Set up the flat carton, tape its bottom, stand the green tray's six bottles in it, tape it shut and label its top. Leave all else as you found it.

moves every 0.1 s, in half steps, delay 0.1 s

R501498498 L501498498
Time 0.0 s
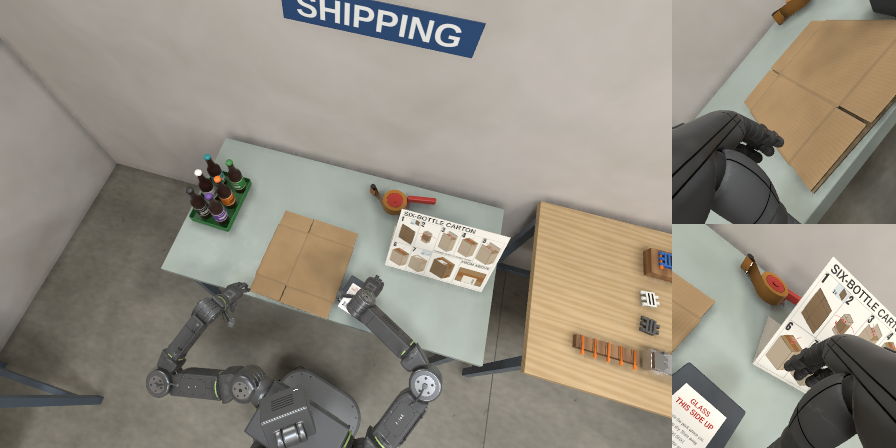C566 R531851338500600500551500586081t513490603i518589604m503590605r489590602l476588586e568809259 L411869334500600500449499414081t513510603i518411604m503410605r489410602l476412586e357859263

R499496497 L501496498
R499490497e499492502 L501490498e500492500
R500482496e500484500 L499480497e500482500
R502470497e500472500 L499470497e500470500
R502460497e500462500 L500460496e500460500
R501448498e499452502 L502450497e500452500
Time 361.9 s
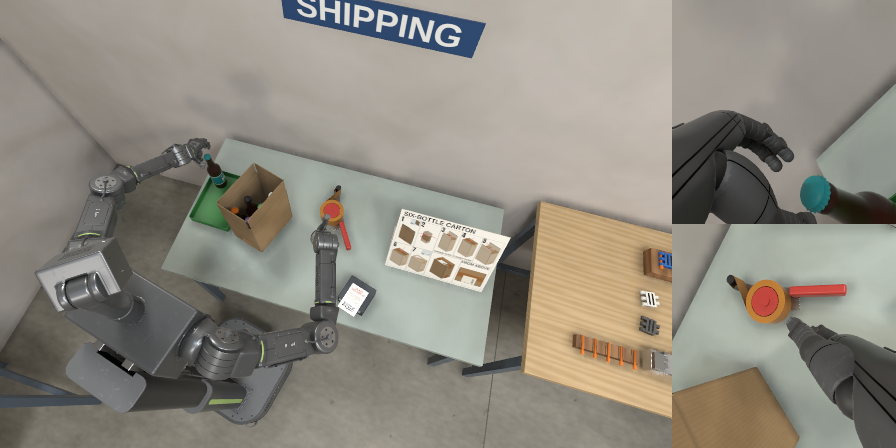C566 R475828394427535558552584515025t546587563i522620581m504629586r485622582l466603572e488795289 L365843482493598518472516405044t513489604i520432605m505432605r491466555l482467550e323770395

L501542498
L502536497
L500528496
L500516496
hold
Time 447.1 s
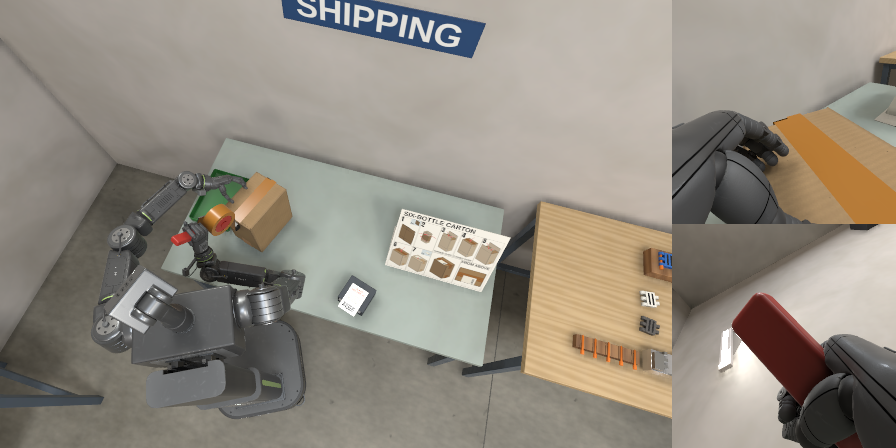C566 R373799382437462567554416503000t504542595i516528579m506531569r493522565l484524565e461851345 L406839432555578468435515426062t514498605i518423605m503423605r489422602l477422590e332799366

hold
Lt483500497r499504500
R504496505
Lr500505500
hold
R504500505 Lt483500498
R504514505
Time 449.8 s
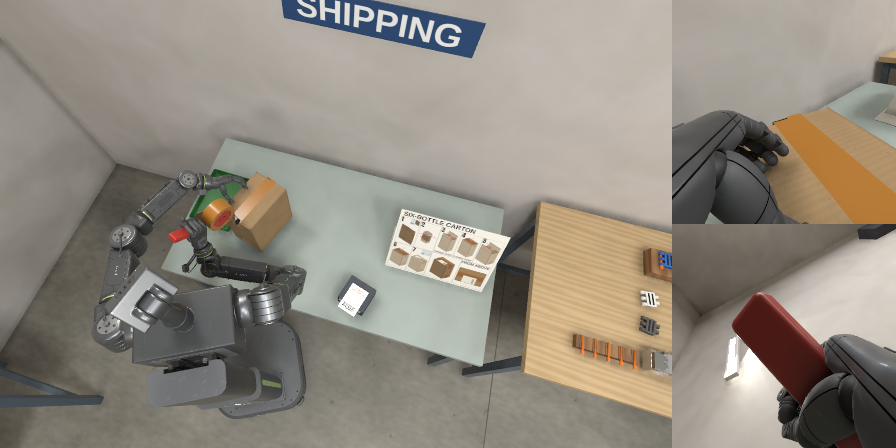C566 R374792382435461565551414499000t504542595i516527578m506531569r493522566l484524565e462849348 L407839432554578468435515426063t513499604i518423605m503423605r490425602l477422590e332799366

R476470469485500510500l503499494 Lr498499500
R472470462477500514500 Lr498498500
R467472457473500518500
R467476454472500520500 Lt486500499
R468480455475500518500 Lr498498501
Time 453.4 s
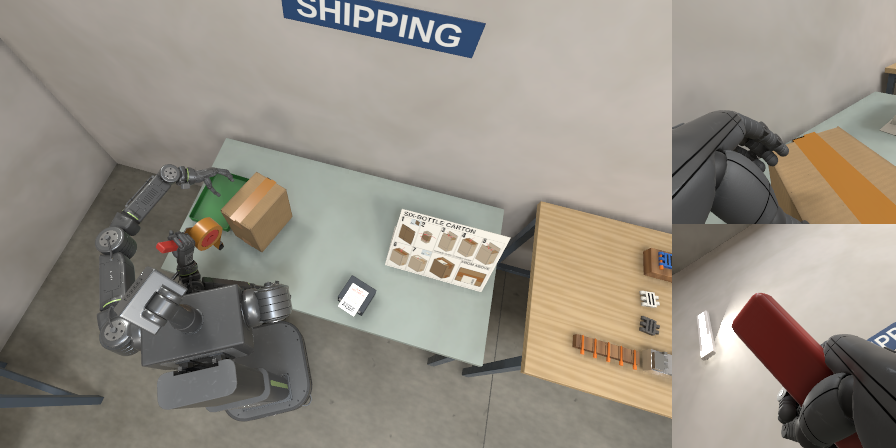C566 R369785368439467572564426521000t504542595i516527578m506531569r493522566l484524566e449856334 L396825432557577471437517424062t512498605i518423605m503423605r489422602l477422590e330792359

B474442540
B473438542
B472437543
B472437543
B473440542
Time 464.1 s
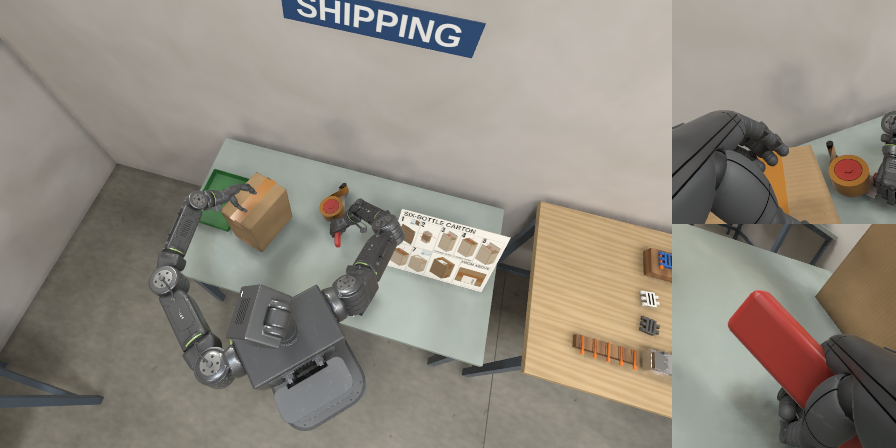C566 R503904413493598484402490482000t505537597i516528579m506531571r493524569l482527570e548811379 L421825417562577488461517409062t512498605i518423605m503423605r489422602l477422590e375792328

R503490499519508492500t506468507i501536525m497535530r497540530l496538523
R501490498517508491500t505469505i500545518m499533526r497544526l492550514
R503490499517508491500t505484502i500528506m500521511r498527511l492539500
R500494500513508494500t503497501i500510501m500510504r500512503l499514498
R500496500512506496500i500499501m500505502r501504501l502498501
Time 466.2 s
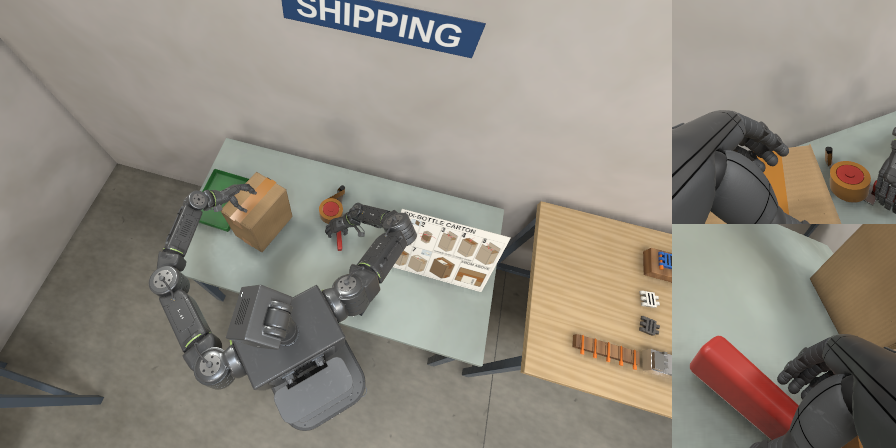C566 R504901414500600500401500489053t512507605i518572606m503572605r490572602l477574592e557803377 L421825417562577488461517409062t512498605i518423605m503423605r489422602l477422590e375792328

R499424497
R499432497
R499444497
R499464497
hold
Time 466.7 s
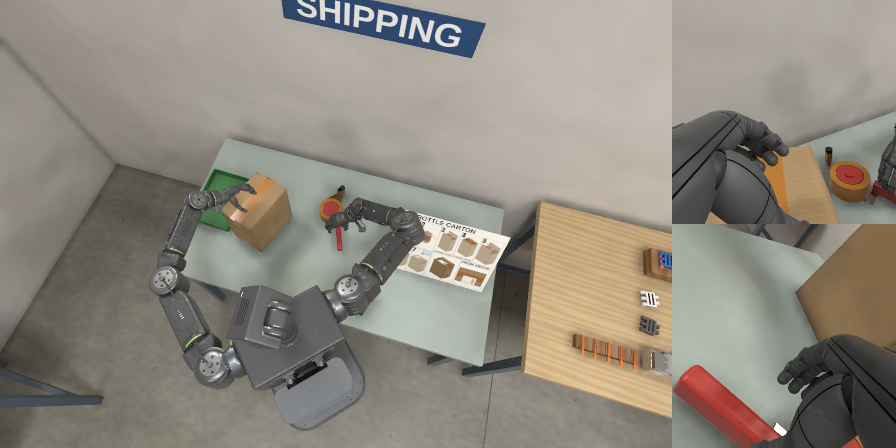C566 R504887414500600500401500489053t512507605i518572606m503572605r490572602l477574592e562795375 L421825417562577488461517409062t512498605i518423605m503423605r489422602l477422590e375792328

hold
hold
hold
R499478513500502500500
R500458531498504499500
R502426555497506501500e489474514
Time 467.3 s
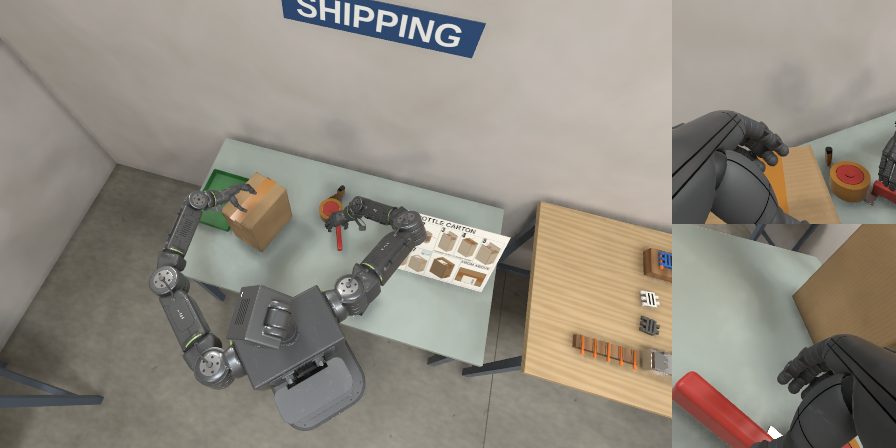C566 R504885414499600500401499489053t512507605i518572606m503572605r490572602l477574592e563794374 L421825417562577488461517409062t512498605i518423605m503423605r489422602l477422590e375792328

R504402575495508501500e485470517
R507382586495508501500
R512374589492508502500
R516368586493508503500
R519366584494510506500
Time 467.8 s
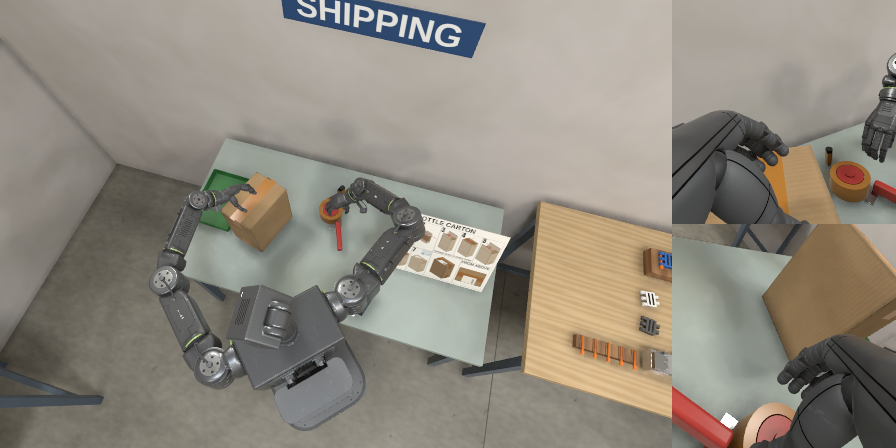C566 R505870426499600497400499493053t512507605i518572606m503572605r490572602l477574592e561789377 L421825417562577488461517409062t512498605i518423605m503423605r489422602l477422590e375792328

R522362581495512509500
R525360575497516510500
R526360569500520512500
R527362563503522514500
R526378550505524515500
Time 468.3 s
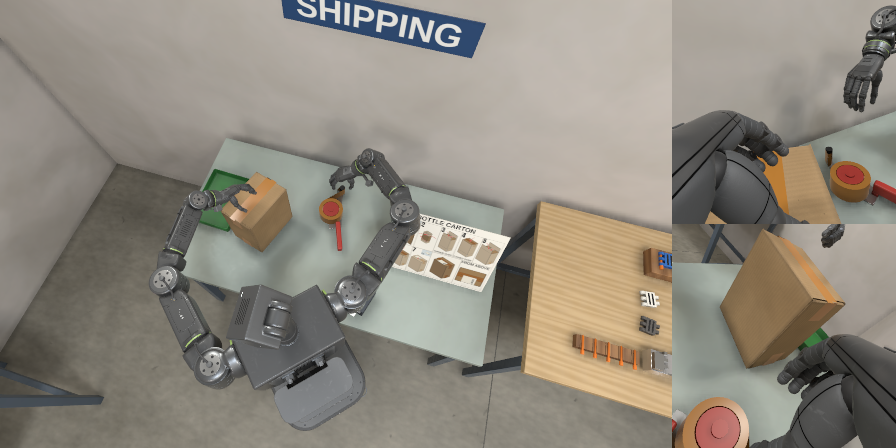C566 R509842444493600494400493502053t512507605i518572606m503572605r490572602l477574592e557783380 L421825417562577488461517409062t512498605i518423605m503423605r489422602l477422590e375792328

R524400538506522513500
R515434521504516509500
R508464510
hold
hold
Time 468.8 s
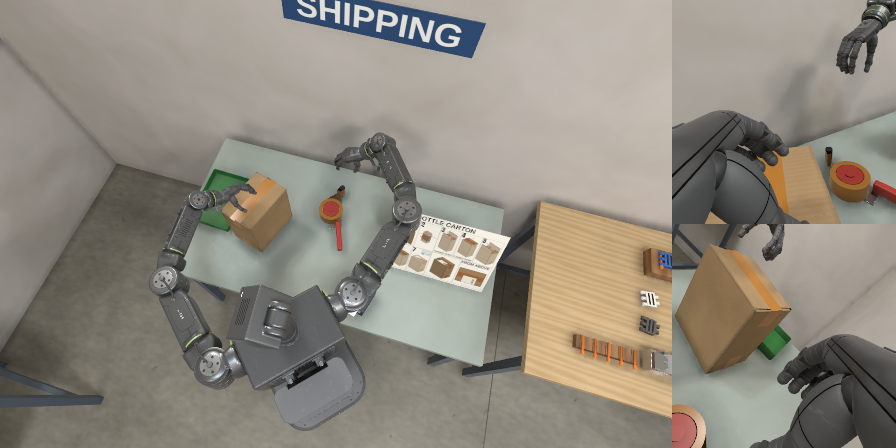C566 R513824452485599498402485514053t512507605i518572606m503572605r490572602l477574592e558780380 L421825417562577488461517409062t512498605i518423605m503423605r489422602l477422590e375792328

hold
hold
hold
hold
R499498495
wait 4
B500500497
B500499491
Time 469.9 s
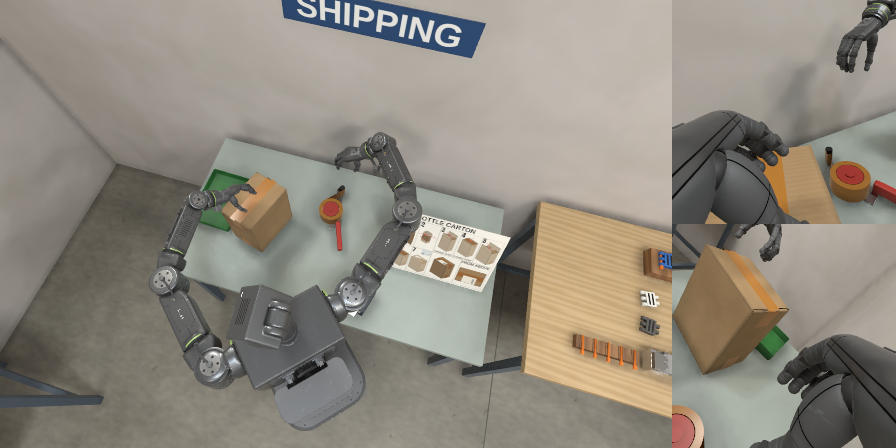C566 R513824452484599498402485515053t512507605i518572606m503572605r490572602l477574592e558780379 L421825417562577488461517409062t512498605i518423605m503423605r489422602l477422590e375792328

B500498483
B500497476
B500497470
B500496463
B500495456
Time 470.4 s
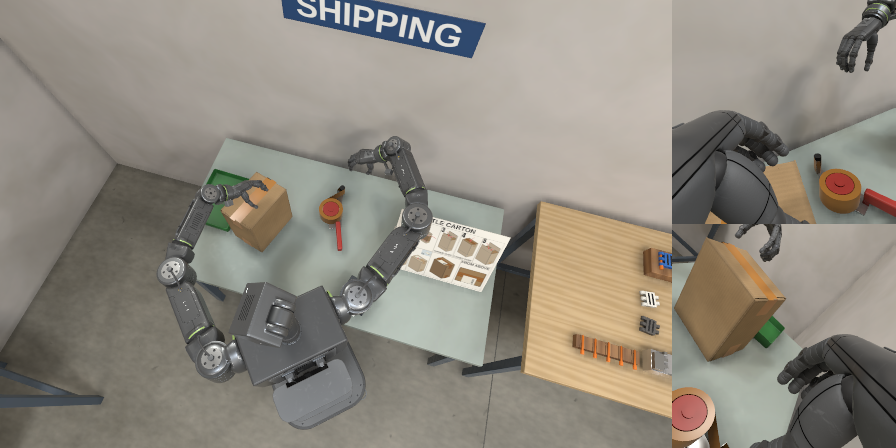C566 R528824449484599499404485523053t512507605i518572606m503572605r490572602l477574592e565780374 L433825421561577483454517413062t512498605i518423605m503423605r489422602l477422590e379792335

B500494450
B500494445
B500494439
B500493434
B500492429
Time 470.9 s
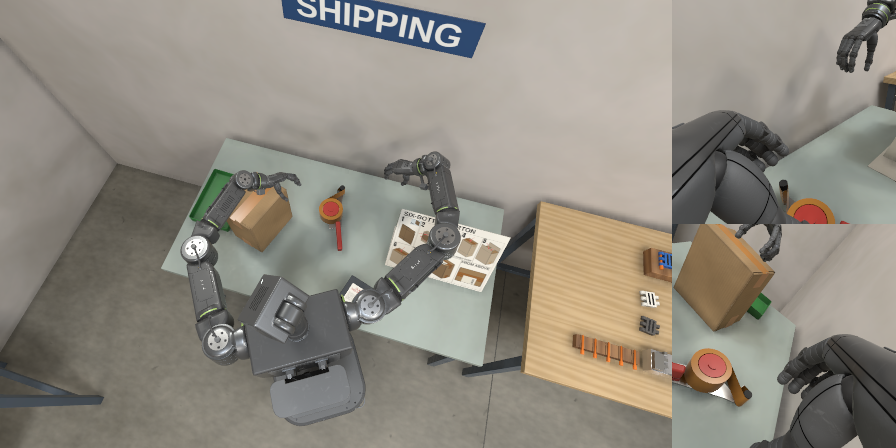C566 R563824437484599502410485541053t512507605i518572606m503572605r490572602l477574592e584780357 L465825428557577472438517423062t512498605i518423605m503423605r489422602l477422590e394792352

B500492425
B500492422
B500491419
B499490416
B499490413
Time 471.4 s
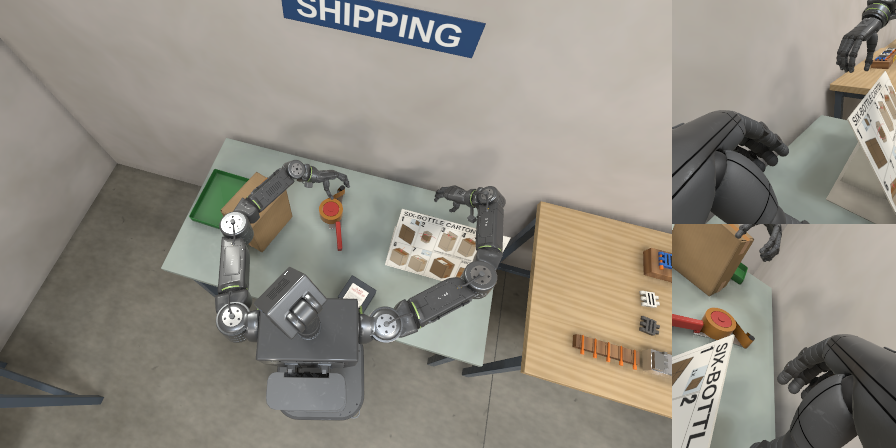C566 R607824409486599506425485564053t512507605i518572606m503572605r490572602l477574592e606780327 L510825427547577457420517443062t512498605i518423605m503423605r489422602l477422590e421792373

B499491411
B500491410
B500490410
B500490411
B499490411
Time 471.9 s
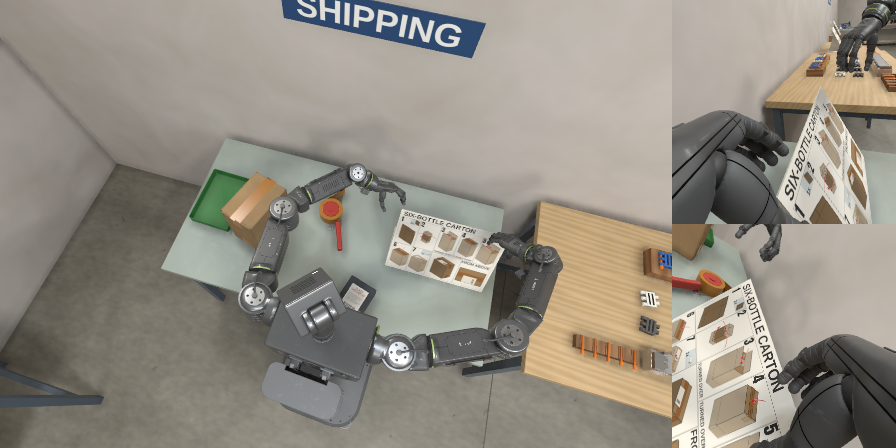C566 R647824362488599511448485584053t512507605i518572606m503572605r490572602l477574592e620780285 L560825410531577445406517471062t512498605i518423605m503423605r489422602l477422590e459792387

B499491412
B500491414
B500491417
B500491419
B500492423
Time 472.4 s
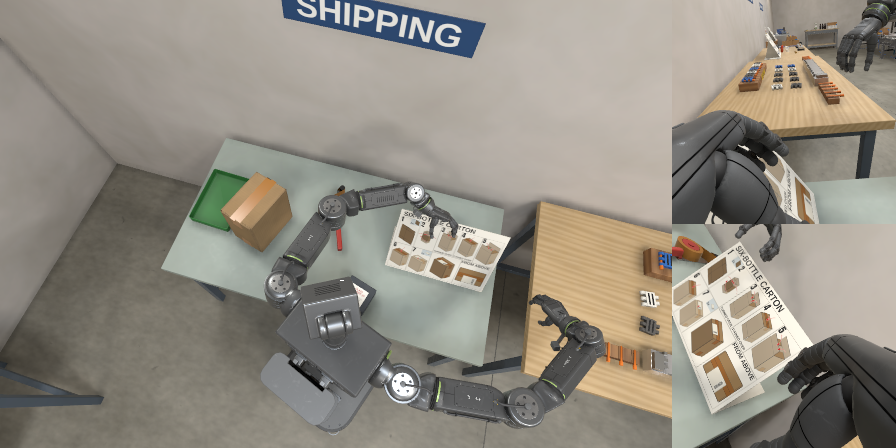C566 R669824308492599514477485596053t512507605i518572606m503572605r490572602l477574592e620780242 L601825379513577438401517501062t512498605i518423605m503423605r489422602l477422590e498792388

B500492427
B500492431
B500493435
B500494441
B500494447
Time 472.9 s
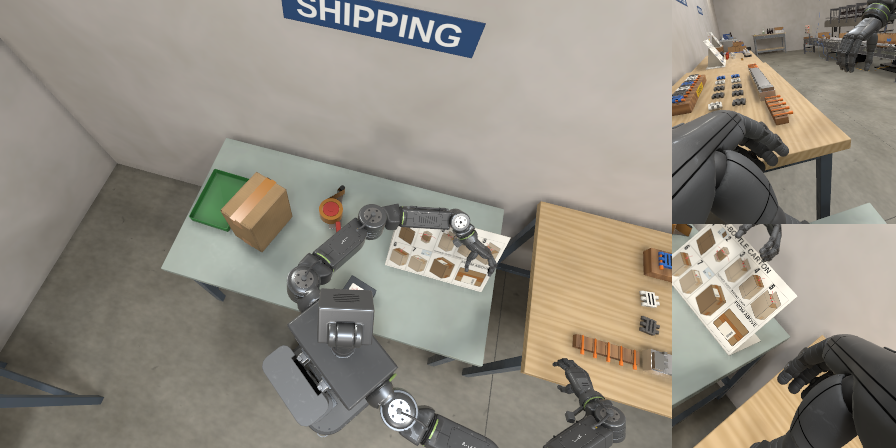C566 R675824260496599515501485599053t512507605i518572606m503572605r490572602l477574592e610780208 L627825346497577437405517526062t512498605i518423605m503423605r489422602l477422590e530792380

B500495453
B500496458
B500496465
B500496472
B500497479
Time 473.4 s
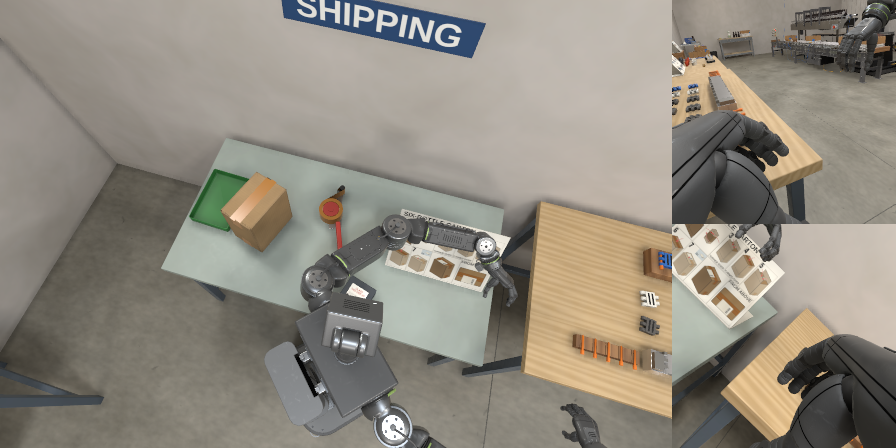C566 R672824233498599516515485598053t512507605i518572606m503572605r490572602l477574592e599780188 L637825325488577438410517539062t512498605i518423605m503423605r489422602l477422590e548792371

B500499486
B500500493
hold
hold
hold
